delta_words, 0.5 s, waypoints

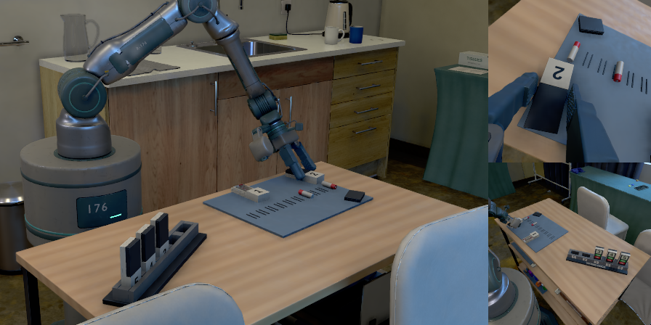R 190 668 1878, 49 79 -37, -60 0 -80, 53. Base. Camera 697, 1 32 95, 100 -2 0

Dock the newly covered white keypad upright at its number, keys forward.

R right 4 near 2 tipnear 3 tipright 6 close 9 B500500500
